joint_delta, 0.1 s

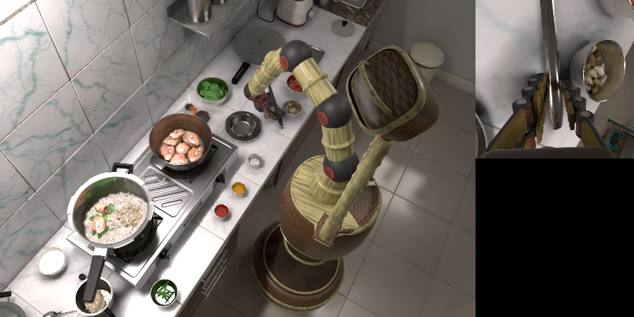R joints 26 28 35 95 -51 42 68, 407 -348 29, -34 -42 -84, -67 -52 52, 22. Torso joints 257. Base. Camera 63 855 1618, 21 -48 -85, -88 -47 4

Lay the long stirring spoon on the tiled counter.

R499498499502503501497501 B500500500
